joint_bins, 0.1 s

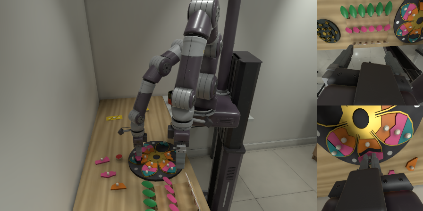R joints -48 56 44 53 0 28 -144, 352 138 864, -1 -1 -100, -20 98 0, 12. L joints 70 -11 44 122 0 25 -70, 141 408 1097, 0 0 -100, 0 -100 0, 94. Torso joints 859. Base. Camera 161 970 1574, 9 -89 -45, -99 -10 0

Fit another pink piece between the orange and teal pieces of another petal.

128 128 128 128 128 127 128 21 128 128 128 128 128 128 128 255 128 128 128 128
